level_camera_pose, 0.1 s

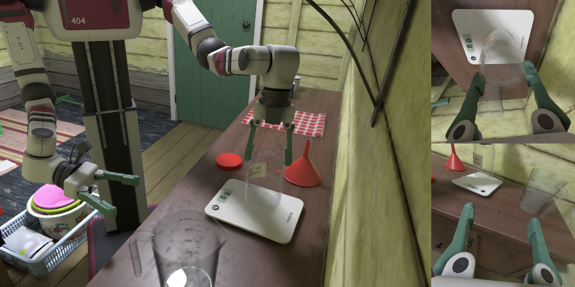R -200 431 529, 95 24 -20, -20 0 -98, 100. L 129 346 573, -4 98 -21, 98 0 -20, 75. Camera 518, 1 48 88, 100 -2 0
R450608382595524480480500402100 L532586393496598479598500480075

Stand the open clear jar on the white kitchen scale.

L532587393496598479598500480069
